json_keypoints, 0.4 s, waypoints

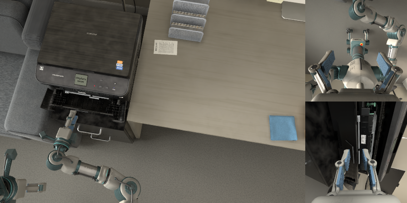R 737 16 138, 91 -13 -39, 39 -5 92, 30. L 451 46 447, 0 0 -100, 0 -100 0, 96. Base. Camera 503 -342 1323, 25 0 -97, 2 -100 0
{"right": {"points": [628.2, 31.1, 185.3, 727.8, 17.0, 115.2, 747.1, 14.3, 160.9]}, "left": {"points": [450.8, 45.8, 566.9, 450.6, -12.2, 446.9, 450.6, 103.8, 446.9]}, "base": [0.0, 0.0, 0.000]}

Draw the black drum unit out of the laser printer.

{"right": {"points": [681.2, -0.7, 211.9, 780.3, -15.7, 141.2, 800.0, -18.6, 187.6]}, "left": {"points": [450.8, 45.9, 566.8, 450.7, -12.0, 446.8, 450.7, 104.0, 446.8]}, "base": [-0.2, 0.0, 0.000]}
